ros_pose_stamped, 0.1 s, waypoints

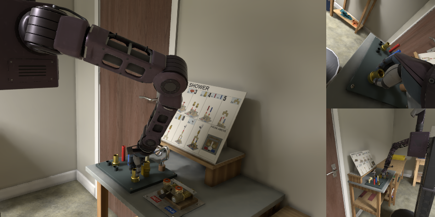R 390 -60 41, 0 0 -100, 16 99 0, 17, tips 12 25 105, 21 54 106, 5 53 105, -8 33 52, -17 33 47. Base. Camera -124 -842 513, 61 76 -23, 79 -62 6
pose: {position: {x: 0.3901, y: -0.0603, z: 0.0414}, orientation: {x: 0.079, y: 0.997, z: -0.002, w: 0.000}}
gripper: {position: 0.0165}
thumb: {thumb_x: 0.0117, thumb_y: 0.0246, thumb_z: 0.1047}
index: {index_x: 0.0205, index_y: 0.0539, index_z: 0.1059}
middle: {middle_x: 0.0046, middle_y: 0.0534, middle_z: 0.1050}
ring: {ring_x: -0.0080, ring_y: 0.0335, ring_z: 0.0524}
little: {little_x: -0.0175, little_y: 0.0335, little_z: 0.0473}
base: {forward: 0.0000, left: 0.0000, turn_left: 0.000}

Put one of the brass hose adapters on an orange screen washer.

pose: {position: {x: 0.4015, y: -0.0889, z: 0.0773}, orientation: {x: -0.081, y: 0.997, z: 0.000, w: 0.001}}
gripper: {position: 0.0024}
thumb: {thumb_x: 0.0157, thumb_y: 0.0446, thumb_z: 0.0977}
index: {index_x: 0.0185, index_y: 0.0419, index_z: 0.1019}
middle: {middle_x: 0.0046, middle_y: 0.0454, middle_z: 0.1020}
ring: {ring_x: -0.0080, ring_y: 0.0335, ring_z: 0.0496}
little: {little_x: -0.0171, little_y: 0.0343, little_z: 0.0463}
base: {forward: 0.0002, left: -0.0005, turn_left: 0.000}
